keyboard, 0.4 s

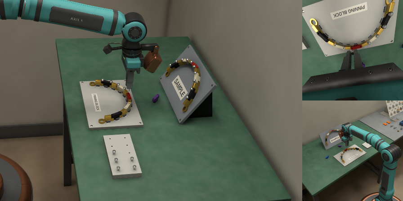R 4 934 1566, 0 100 -1, -22 1 98, 10. Camera 1027, 5 54 84, 100 -9 0

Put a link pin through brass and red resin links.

> a1 f18 w11 x10
